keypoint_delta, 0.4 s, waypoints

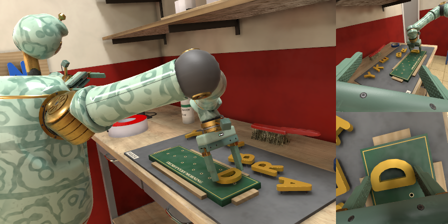R 126 366 734, 17 94 -30, -86 0 -50, 81. L -317 111 1145, 91 7 -41, -41 37 -83, 110. Base. Camera 420, -3 23 97, 99 12 0

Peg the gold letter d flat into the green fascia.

R500510500491499494508499505 L500500500 B500500500
